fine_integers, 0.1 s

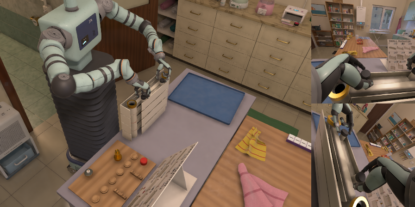R 451 -153 1098, -1 -1 -100, 95 31 -1, 20, tips 13 17 104, 12 63 105, 5 37 56. L 494 15 1100, 0 -74 -67, -100 0 0, 21, tips 13 -15 104, 13 -63 105, 5 -36 62. Base. Camera 821 -1034 1968, -23 68 -69, 93 36 4
45055,-15286,109755,-18509,-25373,250,2035,1300,1697,10436,1244,6330,10518,541,3654,5580,49358,1463,109967,17244,-17248,7699,2139,1271,-1550,10433,1280,-6277,10546,539,-3620,6190,0,0,0

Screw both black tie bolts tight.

45013,-15359,109807,-12303,-28833,208,2195,1310,1572,10436,1344,6330,10518,541,3645,6031,49376,1446,109955,17245,-17248,7706,2138,1274,-1530,10433,1280,-6203,10542,539,-3624,6204,1,11,1
